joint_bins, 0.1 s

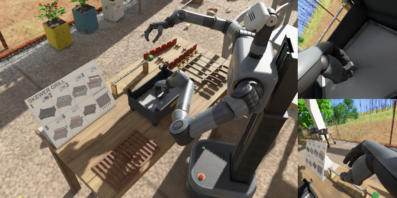R joints 6 69 6 105 -85 44 -147, 575 -253 294, 24 74 -63, 97 -19 15, 24, tips 17 27 124, 25 67 125, 6 67 124, -14 68 121. L joints 56 40 -81 122 22 -76 63, 473 -40 61, 11 16 -98, -84 55 0, 8, tips 17 -36 123, 25 -60 124, 6 -60 124, -13 -42 56. Torso joints 610. Base. Camera 322 1004 1165, 14 -66 -73, -98 -20 -1

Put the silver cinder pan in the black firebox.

128 128 128 128 128 128 128 64 128 128 128 128 128 128 128 128 128 128 128 128 128 128 128 127 128 128 128 0 126 140 136 128 122 131 128 122 131 128 128 128 128 128 128 128
